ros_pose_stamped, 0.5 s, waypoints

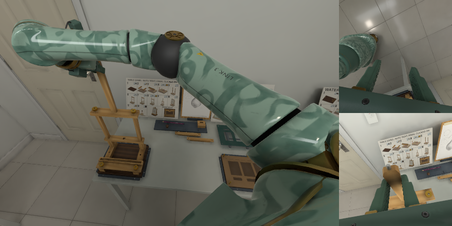R 641 -105 549, 58 -51 -63, -65 -76 1, 23. L 354 402 368, -1 0 -100, 98 18 -1, 54. Base. Head -35 42. Camera 97 -47 767, 61 -43 -67, -57 -82 0
right_pose: {position: {x: 0.6412, y: -0.1055, z: 0.5491}, orientation: {x: 0.847, y: -0.314, z: 0.401, w: 0.151}}
right_gripper: {position: 0.0227}
left_pose: {position: {x: 0.3540, y: 0.4017, z: 0.3684}, orientation: {x: -0.641, y: -0.768, z: 0.003, w: 0.003}}
left_gripper: {position: 0.0542}
base: {forward: 0.0000, left: 0.0000, turn_left: 0.000}
head: {pan: -0.610, tilt: 0.733}

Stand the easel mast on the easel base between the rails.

right_pose: {position: {x: 0.6400, y: -0.1057, z: 0.4252}, orientation: {x: 0.848, y: -0.314, z: 0.400, w: 0.151}}
right_gripper: {position: 0.0002}
left_pose: {position: {x: 0.3540, y: 0.4014, z: 0.3684}, orientation: {x: -0.641, y: -0.768, z: 0.003, w: 0.003}}
base: {forward: -0.0001, left: 0.0002, turn_left: 0.000}
head: {pan: -0.609, tilt: 0.733}
